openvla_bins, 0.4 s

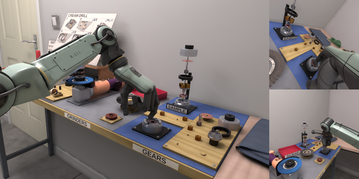R 16 79 687, -4 95 30, 96 12 -26, 43, tips 18 12 147, 19 95 148, 8 52 89, -13 49 80. Base. Camera 324, 5 -95 -30

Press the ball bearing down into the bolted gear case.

126 143 133 128 128 128 100 128 128 128 128 128 128 128 128 128 128 128 128 128 128 128
